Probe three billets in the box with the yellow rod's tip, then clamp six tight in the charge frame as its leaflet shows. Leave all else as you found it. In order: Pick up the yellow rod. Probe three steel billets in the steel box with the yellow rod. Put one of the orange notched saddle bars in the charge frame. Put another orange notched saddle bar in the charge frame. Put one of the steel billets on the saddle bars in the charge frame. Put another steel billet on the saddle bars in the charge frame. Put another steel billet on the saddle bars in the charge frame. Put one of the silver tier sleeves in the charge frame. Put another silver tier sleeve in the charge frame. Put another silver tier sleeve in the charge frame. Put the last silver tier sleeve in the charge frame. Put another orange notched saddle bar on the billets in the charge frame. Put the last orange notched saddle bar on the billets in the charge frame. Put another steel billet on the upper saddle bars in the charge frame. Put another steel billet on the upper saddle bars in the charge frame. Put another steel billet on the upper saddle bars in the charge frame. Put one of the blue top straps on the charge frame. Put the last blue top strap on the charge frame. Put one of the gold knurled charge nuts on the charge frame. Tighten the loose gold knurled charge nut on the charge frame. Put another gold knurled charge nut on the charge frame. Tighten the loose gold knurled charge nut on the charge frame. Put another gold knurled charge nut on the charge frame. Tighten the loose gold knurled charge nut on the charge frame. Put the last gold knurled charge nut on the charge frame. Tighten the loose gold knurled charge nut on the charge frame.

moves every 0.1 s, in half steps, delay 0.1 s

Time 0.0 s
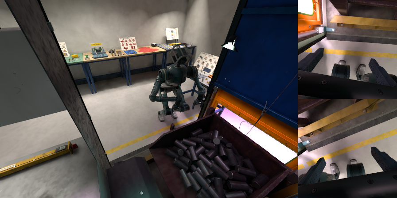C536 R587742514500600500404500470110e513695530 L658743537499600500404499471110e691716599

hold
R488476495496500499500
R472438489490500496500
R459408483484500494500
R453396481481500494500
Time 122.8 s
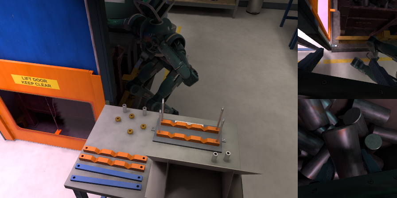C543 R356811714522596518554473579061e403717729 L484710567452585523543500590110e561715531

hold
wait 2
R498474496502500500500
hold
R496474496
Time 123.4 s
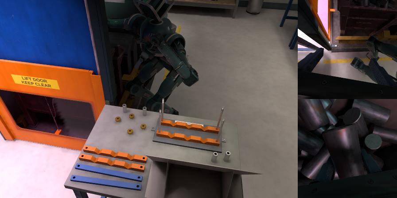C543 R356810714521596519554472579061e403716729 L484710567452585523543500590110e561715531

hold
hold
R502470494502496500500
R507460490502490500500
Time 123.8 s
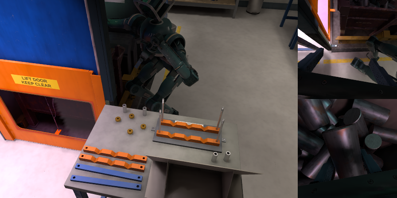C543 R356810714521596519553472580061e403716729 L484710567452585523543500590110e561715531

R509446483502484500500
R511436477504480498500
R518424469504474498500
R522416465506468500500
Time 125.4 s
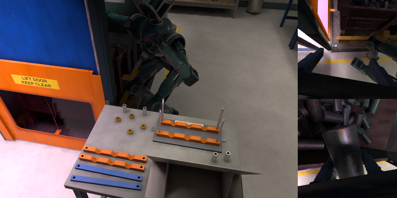C543 R386752677494592539481460590061e402698729 L484710567452585523543500590110e561715531

R555414425504478502500e484432439
R557414423504478502500e490414429
R557418423504478502500e501402422
R559420421504478504500e509402418
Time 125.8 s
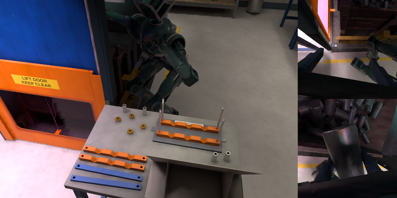C543 R397739662487591540467458585061e400683715 L484710567452585523543500590110e561715531

R559422421504480504500e519406415
R559422419502482504500e523420413
R559426417502482502500e531424414
R561428420502482502500e541426414
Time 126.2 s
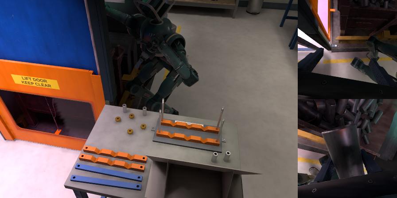C543 R409727647480590539457456579061e404667698 L484710567452585523543500590110e561715531

R563430418502482504500e545434415
R561432418502484504500e557436417
R555440427502486504500e557446427
R548446437500488504500e546464441
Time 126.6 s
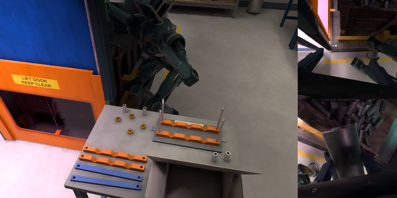C543 R420718633474589538449454573061e412658685 L484710567452585523543500590110e561715531

R537454452500490502500e535476456
R526460466500494502500e534476470
R513470481e525480483
Re514488493
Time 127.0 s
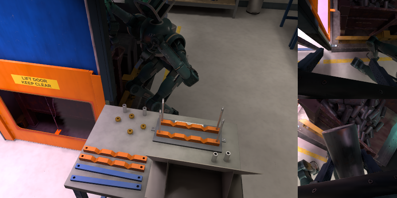C543 R427713624471589536445454569061e420652675 L484710566452585523543500590110e561715531

hold
hold
R504480496502500502500
hold
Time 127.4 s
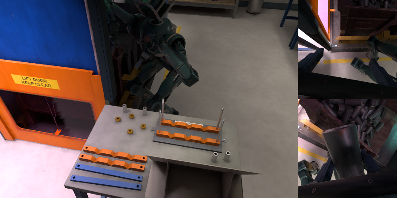C543 R427713624471589536445454569061e420652675 L484710567452585523543500590110e561715531

R504480498 B500501502
B501504507
B503508514
B506513521
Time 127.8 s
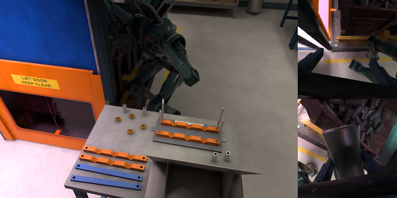C543 R428713621470589536443453568061e420652671 L487710564452585522541500591110e564715531

B508517528
B509521536
B510525542
B511529548
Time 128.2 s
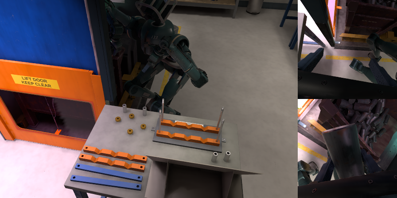C543 R435713603467589532437454562061e422652652 L499710553450585517532500595110e579715527

B512531552
B513533556
R504482500500500504500 B513536560
B514538564
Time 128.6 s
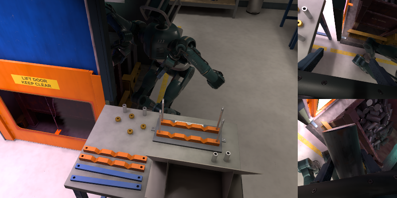C543 R450713576461588526428453551061e430651622 L521710537448585509516500599110e605715525

B515539566
B515540567
B515540566
B514540566
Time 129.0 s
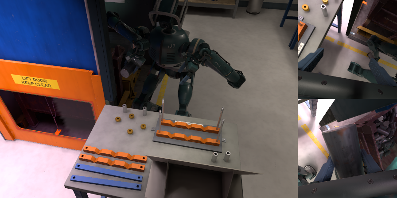C543 R474713547457588518419453536061e445651589 L552710523447585498496500600110e636715528

B514538564
B514537563
B514535560
B513533556
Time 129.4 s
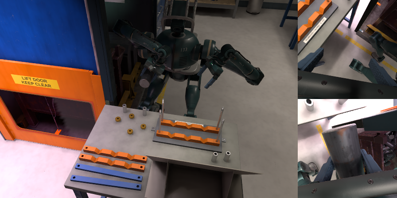C543 R502713525454588509414453520061e465651560 L582710516448585488478500598110e664715536

B512531551
B511527546
B509524540
B508520533
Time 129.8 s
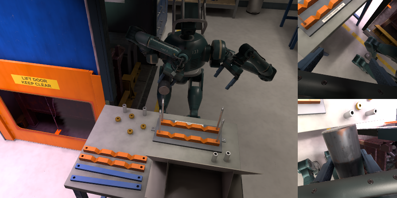C543 R523713513453588504412453509061e480651545 L603710514450585482466500594110e680715543

R502480504500500502500 B506516527
B505511520
B503507512
B502503505
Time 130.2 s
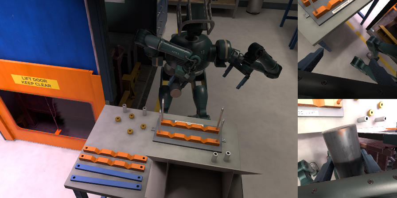C543 R535713507453588500412453503061e491651535 L616710514451585478459500591110e692715550

hold
hold
hold
hold
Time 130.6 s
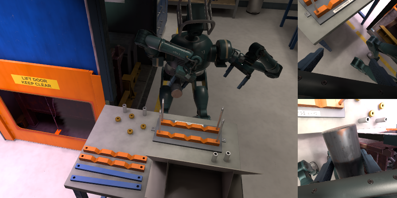C543 R535713507453588500412453502061e493651534 L616710514452585478459500591110e693715551

R510484493500500498500
R517486483498502492500
R528488470497504486500
R534490460497504482500
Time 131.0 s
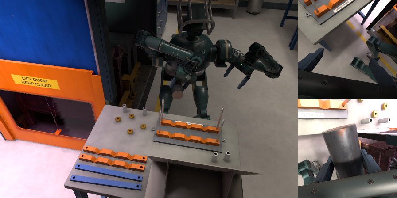C543 R538714503459591500409459504061e493653533 L616710514452585478459500591110e693715551

R543494449495504476500
R550496439496506470500
R554494431494508466500
R557494427494508464500e506532474
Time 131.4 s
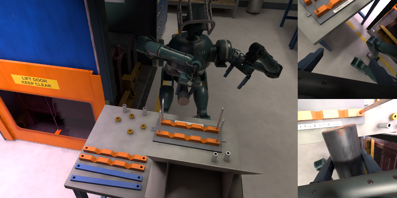C543 R546716493476597500403476507061e493657529 L616710514452585478459500591110e693715551

R559494427494506462500e507532476
R559492427494506462500e511532477
R559490425494508462500e513534479
R557488425494508462500e515536479
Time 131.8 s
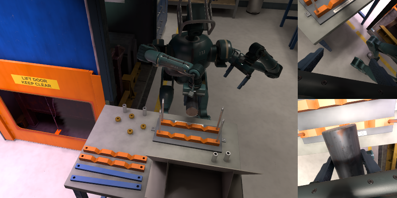C543 R560720475506600498401506513061e496668521 L616710514452585478459500591110e693714551

R557488427492508461500e517536479
R554488429492508461500e519538479
R548490435494506466500e523538481
R538494442494504472500e523532485
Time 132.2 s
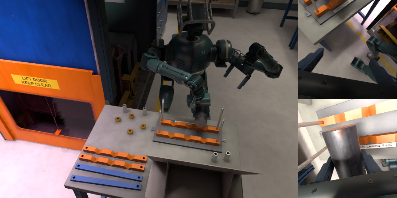C543 R570724459530595495406531518061e500678516 L616710514452585478459500591110e693715551

R523504453495504480500e519530487
R510512465497502488500e515526491
R502512474e512520495
R499504482e508512496
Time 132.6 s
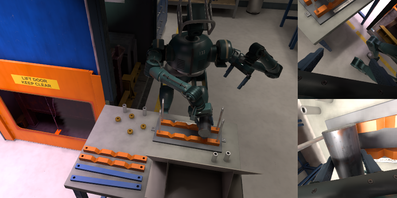C543 R573732451538592494409538519061e505686513 L616710514452585478459500591110e693715551

R500488492e502502500
Re498494502
R502470502e496490504
Re496486506
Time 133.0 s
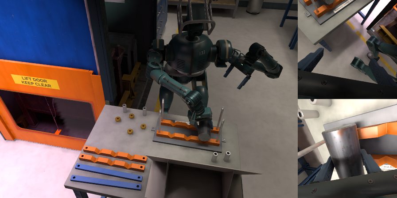C543 R573734449538592493410539519061e505688512 L616710514452585478459500591110e693715551

hold
R500470502496500496500
hold
hold
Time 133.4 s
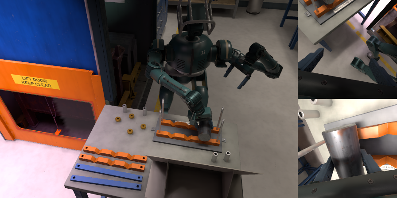C543 R573734449539592493410540518061e505687512 L616710514452585478459500591110e693715551

R498470502
hold
R498468504
R498466504498500496500
R498464506
R498466504
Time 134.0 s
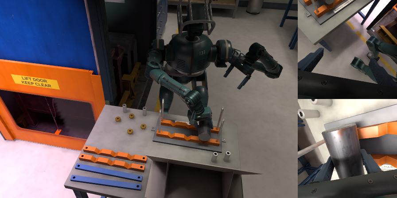C543 R573733449540592493410540519061e504687513 L616710514452585478459500591110e693715551

hold
hold
hold
R500482506e498494500
R502492508e496498498
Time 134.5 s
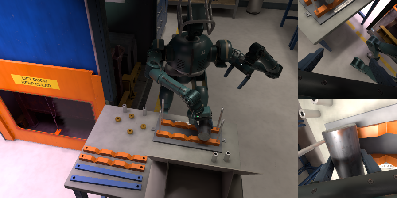C543 R573733450540592493410540519061e504687513 L616710514452585478459500591110e693715550

R502500508e496502498
R502500506498500498500e496498498 Le500496506
R500498504e496500496
R502510502498500498510e498500498
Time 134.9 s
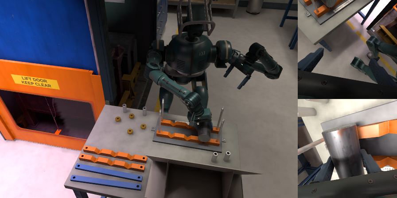C543 R574739451539592493410540519061e503689512 L616710514452585478459500591110e693714551

R500504502498500498509
hold
hold
R500508504502500502500
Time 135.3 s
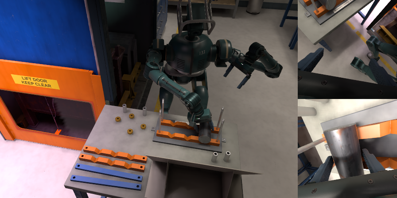C543 R574739450541591492411542518070e503689512 L616710514452585478459500591110e693715551

hold
R500502502
hold
hold
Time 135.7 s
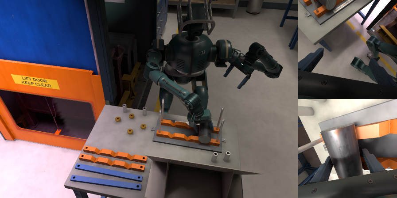C543 R574740451540591493410541518070e503689512 L616710514452585478459500591110e693715551

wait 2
R500504500
R500508498
R498508498
R498504500
R498502500
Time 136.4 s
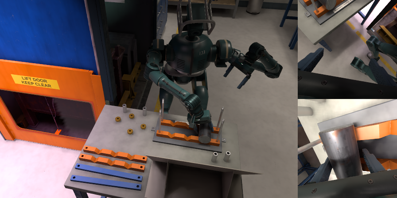C543 R574741451540591493411541518070e503690512 L616710514452585478459500591110e693715551

hold
hold
R482464507502502502540
R461428518502506504500
R441418548502518508500
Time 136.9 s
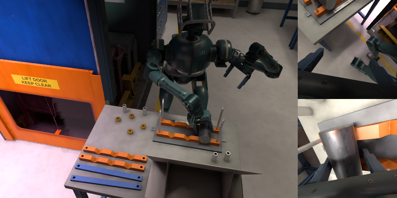C543 R572737451539592493410540520075e500686513 L617710514451585478459500591110e693715551

R435442584503528514500e415418545
R430458602505534520500
R429462608507538522500
R429466608509538523500
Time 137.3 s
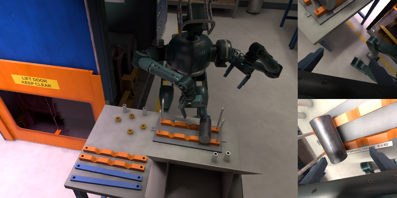C543 R557725469526596487413529539110e482670524 L616710514451585478459500591110e693715551

R427464610509538521500e450436569
R425464610509540521500
R427464612507540522500
R429464610507538522500
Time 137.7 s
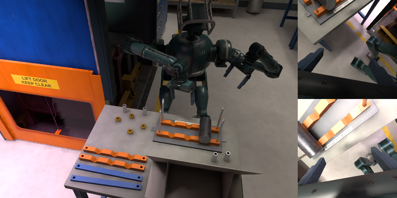C543 R541718492508599487425515564110e472658539 L616710514451585478459500591110e693715551

R431466606509536523500e470462570
R440470591507532518500e476470563
R456478567505524514500e483480545
R476488537506514508500
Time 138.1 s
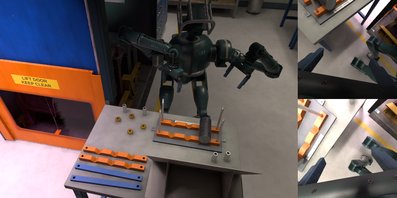C543 R528712512491599490442503581110e466652552 L616710514451585478459500591110e693715551

R491494513
hold
hold
hold
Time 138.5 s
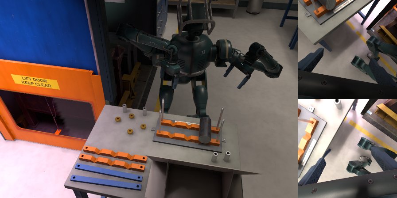C543 R526710515488599492445500583110e465651553 L616710514452585478459500591110e693715551

B498496496
B495490488
B491483479
B488478472
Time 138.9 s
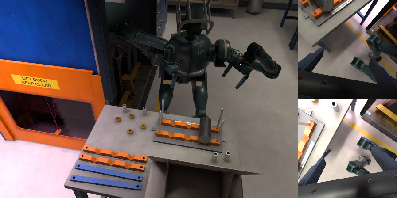C543 R520710518488599493448500585110e460651558 L610710515451585480462500592110e687715549

B485473467
B483469462
B482467459
B481466458
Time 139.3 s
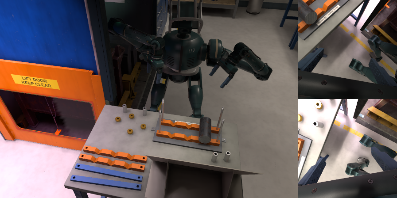C543 R499710532487599494457500590110e444651578 L588710518449585485472500596110e669715543

B482466458
B483469461
B485472465
R502500500 B487477471
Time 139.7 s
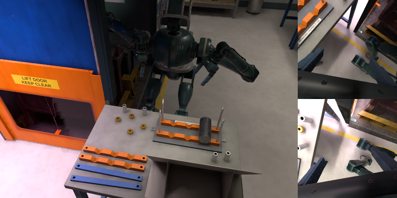C543 R478710548487599496468500595110e429651600 L566710524448585491483500599110e649715540

B491482478
B494489486
B498495493
B502495491
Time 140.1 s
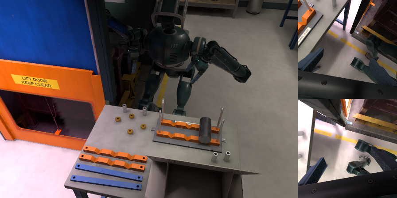C543 R470711556487599496472500596110e424651610 L556710528447585493488500599110e640715539

B506489478
B510480462
B512473449
B514469441
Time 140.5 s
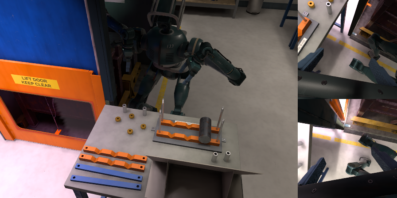C543 R456710561486599498482500598110e415651620 L539710525447585499498500600110e623715528

B515467437
B514468438
B512472446
B510478456
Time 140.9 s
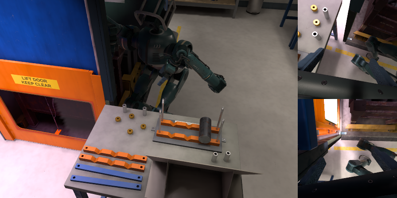C543 R432711575486599500500500600110e402651640 L507710525448585508516500599110e590715513

B507485471
B503493487
hold
hold
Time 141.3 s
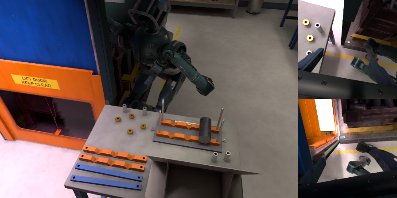C543 R425711581486599501505500600110e399651647 L497710526448585511521500598110e580715510

hold
hold
R468514526500510498500
R435526552498518496500
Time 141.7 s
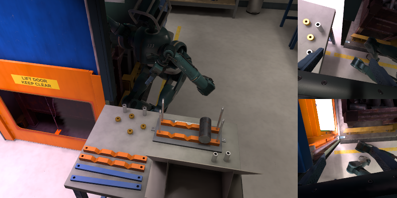C543 R423711582486599501508500600110e398653649 L498710526448585511521500598110e581715510

R416534567498522494500e449576585
R414536569498524494500
R411538573498526494500
R411536575498526494500
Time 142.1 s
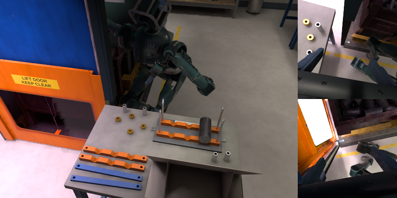C543 R405719596492600501525501597110e388670668 L497710526448585511521500598110e580715510

R409536573498526494500e487600581
R409538573500526494500
R409538575500526496500
R412536571500526496500
